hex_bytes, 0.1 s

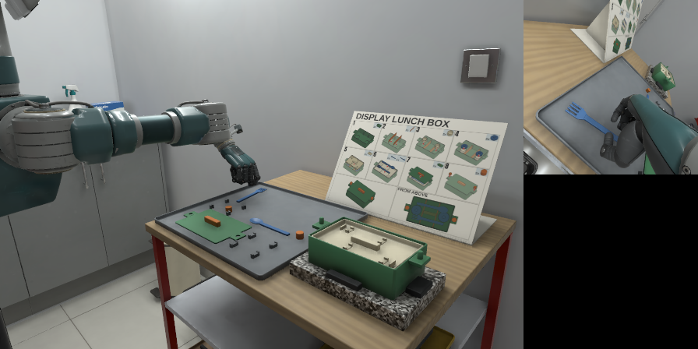R -70 393 1133, 0 100 -1, 81 0 -59, 11, tips 17 28 106, 17 65 108, 6 43 74, -10 40 66, -21 39 60. Base. Camera 434, -1 30 95, 100 4 0

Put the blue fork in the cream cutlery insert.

84281785A800800800E22800800800800800800800800800800800800800800800800800800
